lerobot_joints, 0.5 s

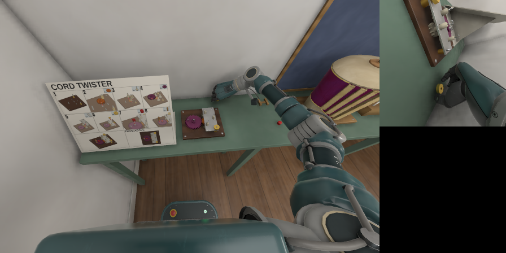R joints 56 40 -58 61 108 -65 -116, 654 -181 796, 47 17 -86, -32 95 1, 23, tips 15 21 125, 15 73 126, 7 43 74, -10 40 66, -22 39 59. Torso joints 653. Base. Camera 123 -7 1360, 53 -2 -85, -4 -100 0
{"j1.pos": 56.4, "j2.pos": 39.8, "j3.pos": -58.3, "j4.pos": 60.6, "j5.pos": 107.8, "j6.pos": -65.1, "j7.pos": -116.2, "grip.pos": 24, "thumb_x.pos": 15.0, "thumb_y.pos": 20.6, "thumb_z.pos": 124.7, "index_x.pos": 14.6, "index_y.pos": 73.4, "index_z.pos": 125.6, "middle_x.pos": 6.6, "middle_y.pos": 43.3, "middle_z.pos": 74.0, "ring_x.pos": -9.9, "ring_y.pos": 40.0, "ring_z.pos": 66.2, "little_x.pos": -21.6, "little_y.pos": 39.5, "little_z.pos": 59.0, "t1.pos": 653.3, "forward.pos": 0.0, "left.pos": 0.0, "turn_left.pos": 0.0}

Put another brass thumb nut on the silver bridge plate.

{"j1.pos": 56.4, "j2.pos": 39.8, "j3.pos": -58.3, "j4.pos": 60.7, "j5.pos": 107.7, "j6.pos": -65.0, "j7.pos": -116.2, "grip.pos": 11, "thumb_x.pos": 15.1, "thumb_y.pos": 29.0, "thumb_z.pos": 124.7, "index_x.pos": 15.3, "index_y.pos": 63.6, "index_z.pos": 125.6, "middle_x.pos": 6.6, "middle_y.pos": 43.3, "middle_z.pos": 74.1, "ring_x.pos": -10.0, "ring_y.pos": 39.9, "ring_z.pos": 66.2, "little_x.pos": -21.8, "little_y.pos": 39.6, "little_z.pos": 58.5, "t1.pos": 653.3, "forward.pos": 0.0, "left.pos": 0.1, "turn_left.pos": 0.0}
